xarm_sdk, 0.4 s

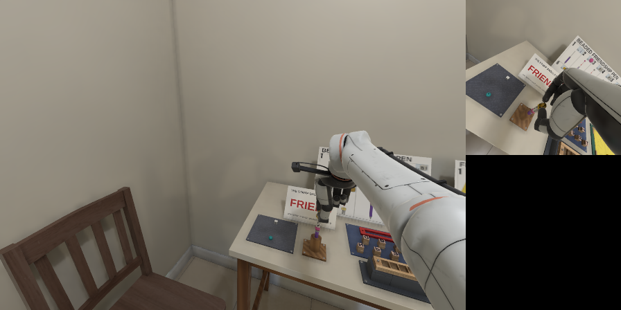R 605 -75 144, -1 -1 -100, 97 -24 -1, 6, tips 24 47 154, 25 87 156, 9 61 105, -14 57 94, -30 55 84. Base. Camera 34 164 540, 94 8 -32, 8 -100 0
arm.set_servo_cartesian([605.1, -74.8, 143.9, -179.3, 0.5, 76.3])
arm.set_gripper_position(39)
arm.move_thumb(24.1, 46.6, 154.5)
arm.move_index(25.0, 86.8, 156.4)
arm.move_middle(9.0, 61.5, 105.0)
arm.move_ring(-13.9, 57.2, 93.7)
arm.move_little(-30.1, 55.1, 84.5)
base.move(0.0, 0.0, 0.0)

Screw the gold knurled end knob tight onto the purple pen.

arm.set_servo_cartesian([606.7, -75.3, 145.5, -180.2, -0.1, 103.7])
arm.set_gripper_position(37)
arm.move_thumb(24.1, 47.1, 154.5)
arm.move_index(24.6, 85.8, 156.9)
arm.move_middle(8.9, 61.5, 105.1)
arm.move_ring(-13.9, 57.3, 94.0)
arm.move_little(-30.4, 55.9, 83.8)
